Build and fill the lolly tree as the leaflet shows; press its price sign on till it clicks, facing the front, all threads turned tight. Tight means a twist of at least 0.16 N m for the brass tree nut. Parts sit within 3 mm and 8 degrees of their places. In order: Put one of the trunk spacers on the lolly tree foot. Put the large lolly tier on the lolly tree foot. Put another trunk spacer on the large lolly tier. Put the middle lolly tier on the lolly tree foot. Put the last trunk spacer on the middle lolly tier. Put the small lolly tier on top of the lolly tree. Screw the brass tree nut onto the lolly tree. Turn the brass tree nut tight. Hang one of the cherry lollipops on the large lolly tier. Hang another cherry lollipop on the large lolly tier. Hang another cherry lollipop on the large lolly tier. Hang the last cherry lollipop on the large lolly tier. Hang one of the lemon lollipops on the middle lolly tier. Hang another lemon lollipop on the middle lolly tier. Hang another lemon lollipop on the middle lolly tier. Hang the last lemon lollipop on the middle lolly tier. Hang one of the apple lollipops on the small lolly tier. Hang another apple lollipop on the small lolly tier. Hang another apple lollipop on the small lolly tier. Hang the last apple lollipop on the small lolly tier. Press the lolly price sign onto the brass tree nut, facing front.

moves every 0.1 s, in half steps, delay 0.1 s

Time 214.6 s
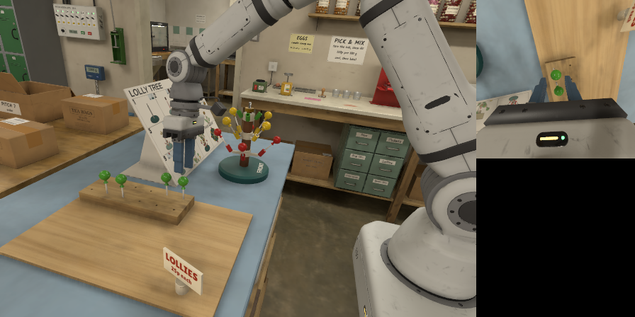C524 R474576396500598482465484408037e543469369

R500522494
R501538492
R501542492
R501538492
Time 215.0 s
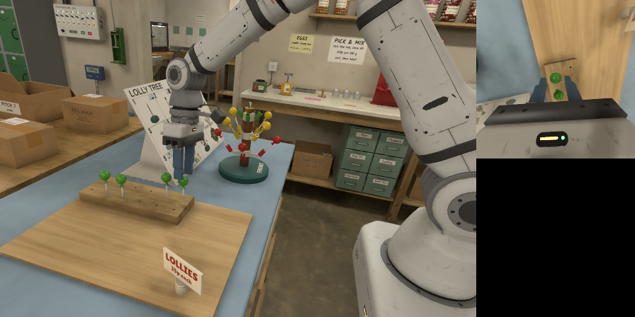C524 R474583395500598482465484408037e541471370

R500524496
R499514497
hold
hold
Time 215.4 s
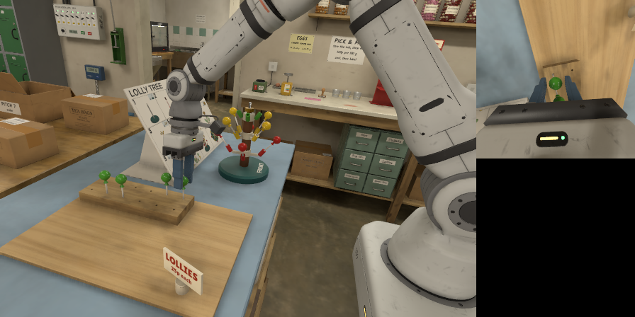C524 R474586394500598482465484408037e540472370

R502498501500500500463
hold
hold
hold
hold
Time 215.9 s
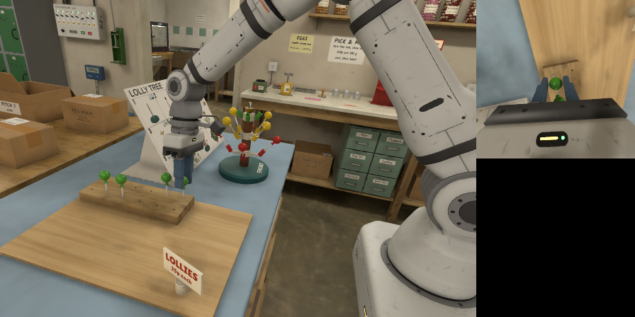C524 R474586394500598482465484408024e540472370

hold
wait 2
R500490500
R500480500
R499462502
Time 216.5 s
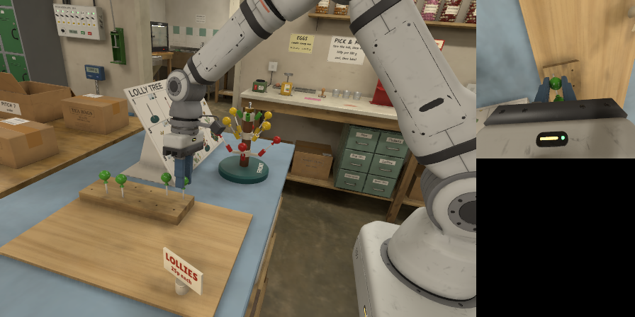C524 R474585394500598482465484408023e540472370

R501448503502498501500
R504434506506494500500
R510430512513488499500
R518428520519482496500
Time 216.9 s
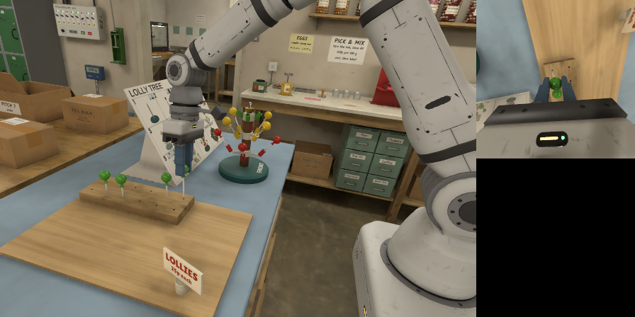C524 R475574395500599485467486407023e546467367

R525432524521478495500
R531434531522476493500
R538440536523476491500
R541444544523476491500
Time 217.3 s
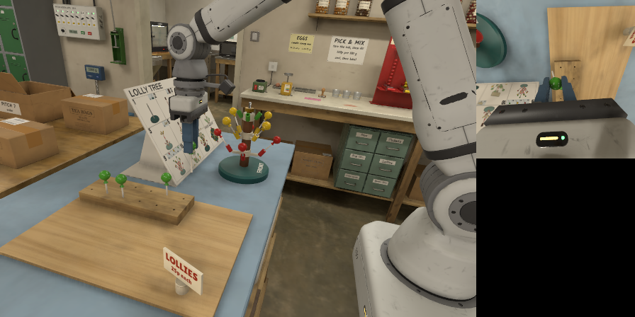C524 R480561400505600500482501402023e553462363

R544448547523476491500
R545452551523476491500
R546456554521476489500
R547460556522476487500
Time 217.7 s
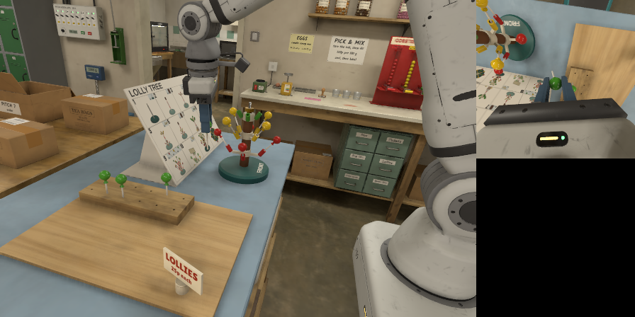C524 R489551410509598516499516401023e560458361

R549462557520478486500
R547464556520478486500
R548464555520478486500
R546466554518478487500
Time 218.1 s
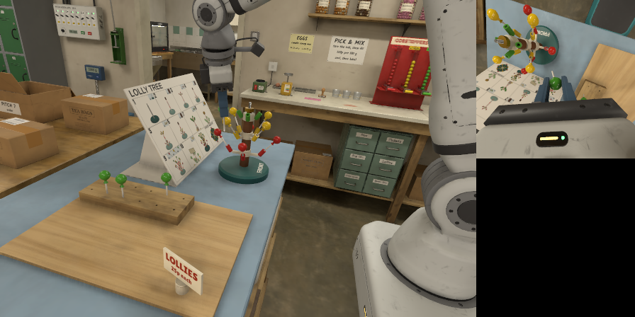C524 R498544421514594531516529406023e566456359

R543468549516480487500
R536472541515484489500
R528478532512488490500
R520484520509492493500
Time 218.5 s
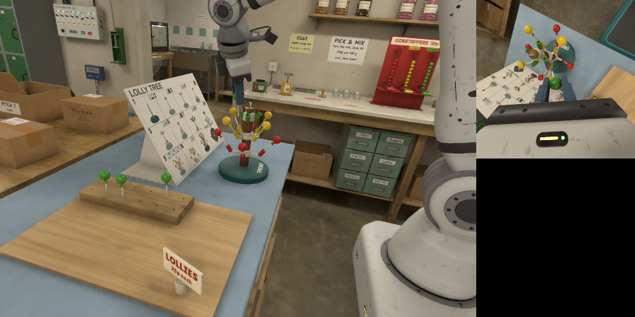C524 R506538430517589543531537412023e571455358

R514490514
R506496507503498499500
hold
hold
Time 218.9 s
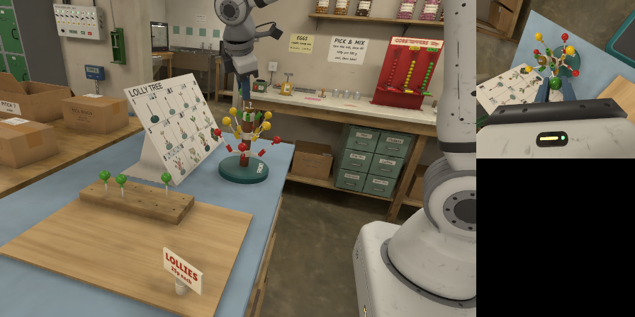C524 R509536433518587546534539414023e572454358

hold
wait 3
R506504502
R511508504
R516512508
